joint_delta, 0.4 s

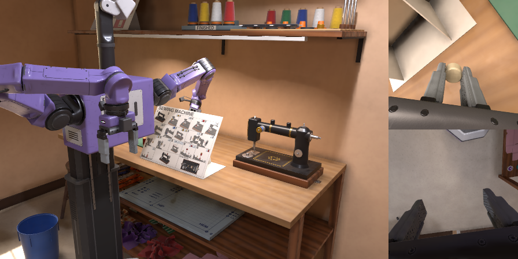R joints 151 58 49 129 -28 -102 90, 368 -211 1097, 0 0 -100, 0 100 0, 94. L joints 146 65 -101 81 67 -106 -55, -56 600 928, 9 -62 -78, -64 57 -53, 27. Torso joints 768. Base. Camera 1105 -772 1445, -60 74 -29, 78 63 1

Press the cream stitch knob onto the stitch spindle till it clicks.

L487439655426339376475473 B500500500
